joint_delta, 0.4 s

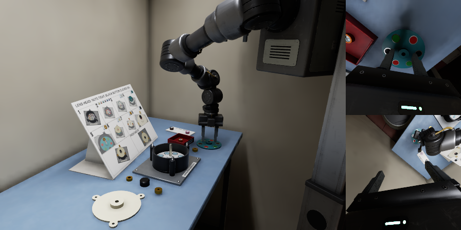R joints 147 -4 -133 104 -30 45 -159, 457 -22 488, 0 0 -100, 0 100 0, 110. L joints 68 15 -112 92 -63 -23 -46, 419 119 29, 0 0 -100, -53 -85 0, 47. Torso joints 926. Base. Camera -455 808 479, 84 -47 -29, -48 -88 2

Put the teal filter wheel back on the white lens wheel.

R499500500500500500500500 L493498495487512499488460 B500500500
